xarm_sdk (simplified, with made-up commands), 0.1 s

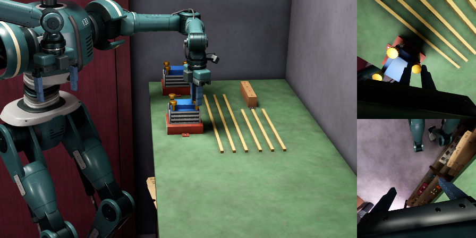R 291 -198 1052, 0 0 -100, 0 100 0, 110. L 417 287 914, 0 0 -100, 93 -36 0, 23. Base. Camera 1562 -1133 1623, -60 70 -39, 76 65 0
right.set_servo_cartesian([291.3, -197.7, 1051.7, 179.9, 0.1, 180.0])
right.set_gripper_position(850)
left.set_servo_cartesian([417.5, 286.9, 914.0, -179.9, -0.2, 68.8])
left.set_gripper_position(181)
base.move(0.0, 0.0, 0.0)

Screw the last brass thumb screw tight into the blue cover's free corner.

right.set_servo_cartesian([291.2, -197.6, 1051.5, 179.9, 0.0, 180.0])
left.set_servo_cartesian([417.6, 286.9, 914.0, -179.8, 0.3, 38.8])
left.set_gripper_position(88)
base.move(-0.1, 0.0, 0.0)
